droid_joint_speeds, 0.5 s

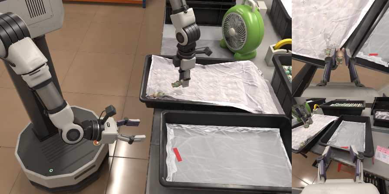R joints 100 -18 72 119 -56 27, 680 97 174, 37 87 -34, 92 -39 0, 56. L joints 120 21 88 -23 -30 -112, 589 404 160, 2 3 -100, 92 -39 1, 25. Torso joints 720. Camera 1131 -234 890, -55 45 -71, 63 77 0

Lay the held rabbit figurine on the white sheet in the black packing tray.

[0.00, 0.00, -0.01, -0.01, 0.00, 0.01, 0.42, 0.02, 0.60, 0.05, -0.24, -0.07, -0.30, 0.84, 0.000]
